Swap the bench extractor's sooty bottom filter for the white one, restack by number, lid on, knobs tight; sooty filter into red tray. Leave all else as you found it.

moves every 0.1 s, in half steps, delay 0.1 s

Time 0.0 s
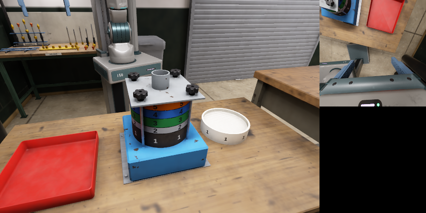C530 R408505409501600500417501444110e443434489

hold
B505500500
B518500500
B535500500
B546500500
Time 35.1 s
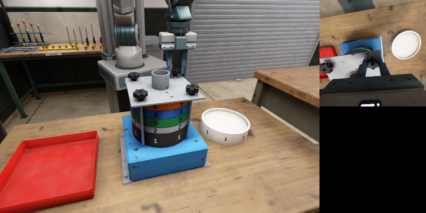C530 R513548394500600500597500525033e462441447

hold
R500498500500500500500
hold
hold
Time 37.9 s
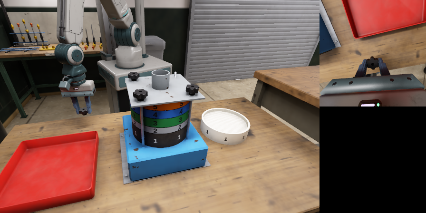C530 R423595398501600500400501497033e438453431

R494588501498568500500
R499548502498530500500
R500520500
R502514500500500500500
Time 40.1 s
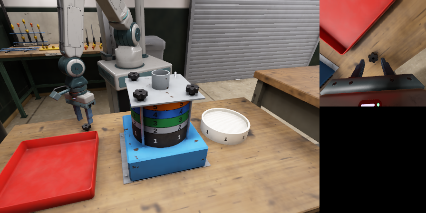C530 R422599398500600500411500546048e437460422

R542390469500562500500
R554400460500564500500
R563406453500564500500
R569412448500562500500
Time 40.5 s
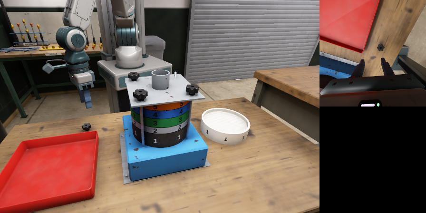C530 R432576391500600499441501581048e457448434

R573420445500562500500
R577426444500562500500
R582430440500562500500
R583436438500562500500
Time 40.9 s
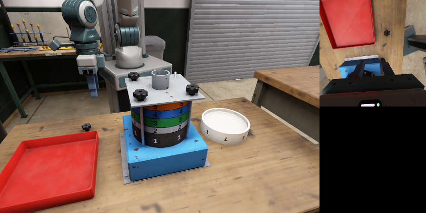C530 R446561381500600500477500597048e471445442

R585442437500562500500
R587446435500564500500
R589448434500564500500
R591452434498562500500
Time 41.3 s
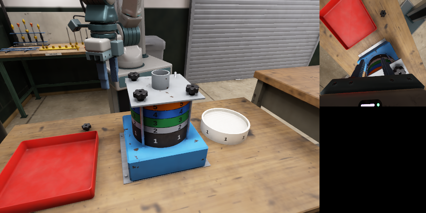C530 R467546366500600500529500596048e482447442

R591458434498560500500
R580468443498554499500
R564482453498544499500
R538492472500526498500
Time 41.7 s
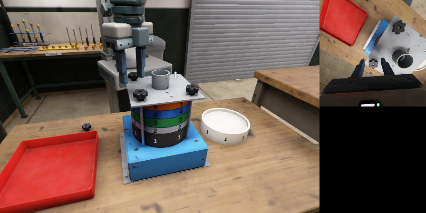C530 R485538353500600500566500575048e493455437

hold
hold
R498498500
hold
